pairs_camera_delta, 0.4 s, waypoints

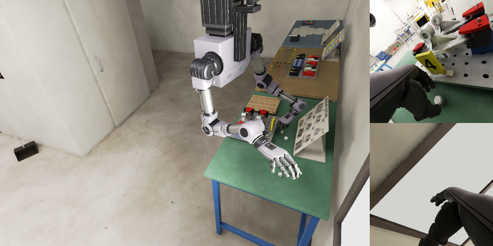R 413 202 892, 34 94 9, 47 -9 -88, 96, tips 15 -12 123, 26 105 124, 5 106 125, -16 106 122, -40 102 103. L 761 37 1667, 14 79 60, 96 -26 12, 38, tips 15 -21 125, 23 -73 126, 5 -73 125, -11 -40 66, -27 -38 60. Base. Camera 1152, -13 -79 -60

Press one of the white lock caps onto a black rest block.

R: position x=+0 y=+0 z=+0 | L: position x=+5 y=+24 z=+17 grip=+1 thumb thumb_x=+0 thumb_y=+0 thumb_z=+0 index index_x=+0 index_y=+0 index_z=+0 middle middle_x=+0 middle_y=+0 middle_z=+0 ring ring_x=+0 ring_y=+0 ring_z=+0 little little_x=+0 little_y=+0 little_z=-1 | base forward=+0 left=+0 turn_left=+0.0
